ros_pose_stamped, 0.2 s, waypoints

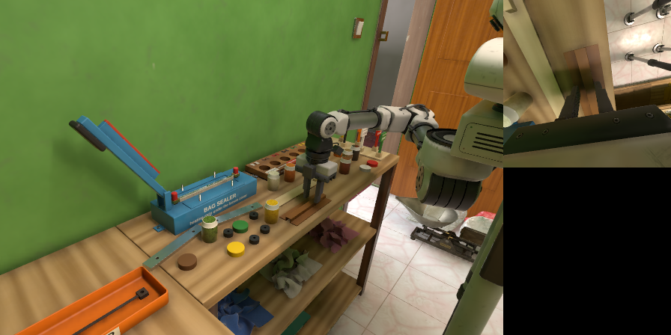R 556 17 31, 0 -1 -100, -100 -1 0, 28. Base. Camera 149 743 495, 61 -67 -42, -73 -68 4
pose: {position: {x: 0.5564, y: 0.0171, z: 0.0310}, orientation: {x: 0.710, y: -0.704, z: 0.005, w: 0.002}}
gripper: {position: 0.0279}
base: {forward: 0.0000, left: 0.0000, turn_left: 0.000}

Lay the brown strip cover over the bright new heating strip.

pose: {position: {x: 0.5537, y: 0.0293, z: 0.0289}, orientation: {x: 0.713, y: -0.701, z: 0.005, w: 0.002}}
